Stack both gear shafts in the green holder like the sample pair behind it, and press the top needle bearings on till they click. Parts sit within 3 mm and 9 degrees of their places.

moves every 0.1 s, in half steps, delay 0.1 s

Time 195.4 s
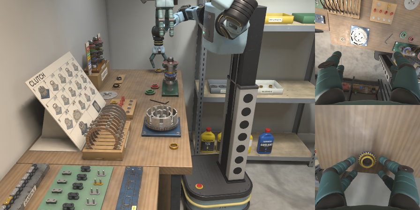C525 R508625686500600500400500494050t519467631i519533631m481533631r481467631e558549741 L510541514500600500491500600112t519566631i519434631m481434631r481566631e575520495

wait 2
R503516499
R503534499
R503548499
R504550502t500506500i500494500m500494500r500506500
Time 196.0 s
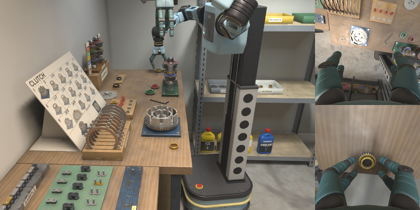C525 R508628686500600500400500494050t519467631i519533631m481533631r481467631e556550740 L510541514500600500491500600112t519566631i519434631m481434631r481566631e575520495

R502536501501496503500t500504499i500494499m500494499
Rt500519495i500472492m500472492r500528492
R502508501t500505500i500495500m500496500r500501500
R503504499500496500500t500507499i500489498m500489498r500513497
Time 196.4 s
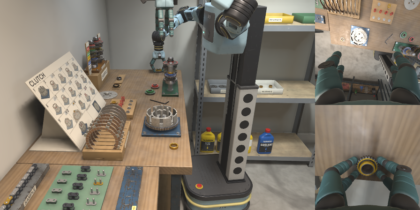C525 R508634686499600500400499492036t519474630i519526630m481526630r481473630e555551740 L510541515500600500491500600112t519566631i519434631m481434631r481566631e575520495

Rt500523491i500465484m500464484r500537483
R502504501t500538480i500447463m500447463r500554463
Rt499540477i500445456m500445456r500555456
Rt498538478i500446456
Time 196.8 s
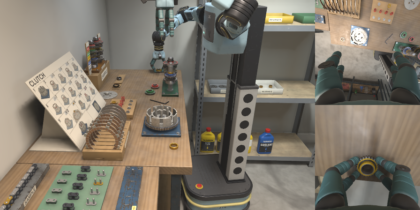C525 R508634686500600500400500491032t520476629i519525630m481525630r481475630e555551740 L510541514500600500491500600112t519566631i519434631m481434631r481566631e575520495

hold
hold
R503486499
R503468493
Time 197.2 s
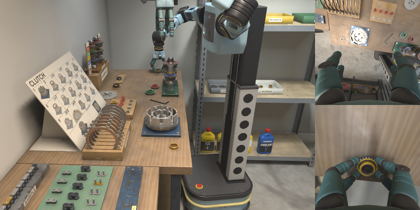C525 R508634686499600500400499491032t519476629i519524630m481525630r481475630e555551740 L510541514500600500491500600112t519566631i519434631m481434631r481566631e575520495

R506446468t499536480i500448460m500448460r500553460
R511430437500502500500t499531485i500453468m500452468r500548469
R516418408t499529487i500455472m500455472r500546472
R519414392t498532484i500451466m500451466r500550466
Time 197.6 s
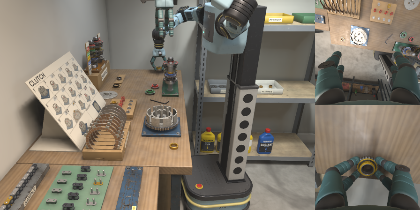C525 R509626681500600500400500491032t520476629i519525630m481525630r481475630e553551739 L510541515500600500491500600112t519566631i519434631m481434631r481566631e575520495

R519410386t498536480i500448459m500448459r500553459e418496458
R520412384t498537479i500447456m500446456r500554456e411492450
R520412384
R521412382
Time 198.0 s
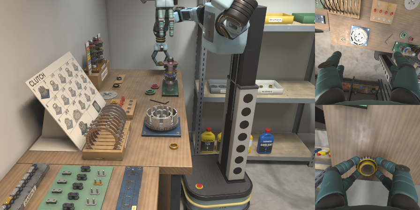C525 R511613663500600500400500492032t520476629i519524630m481525630r481475630e540550732 L510541514500600500491500600112t519566631i519434631m481434631r481566631e575520495

R521410382r500554457
R521412382
R521412382498502499500
R521414382e418464390
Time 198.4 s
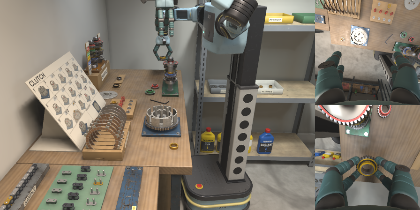C525 R514600645499600501400499492032t520476629i519524630m481525630r481475630e525548718 L510541514500600500491500600112t519566631i519434631m481434631r481566631e575520495

R521422378
R523438372
R524460366
R527480360
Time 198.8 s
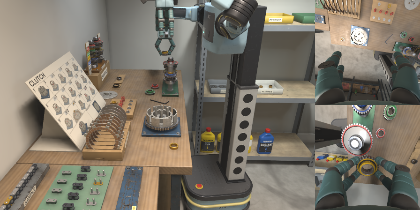C525 R517588627500600501400500493032t520476629i519524630m481525630r481475630e514542699 L510541514500600500491500600112t519566631i519434631m481434631r481566631e575520495

R526494358
R526500358
R522504371
R519508392497502501500
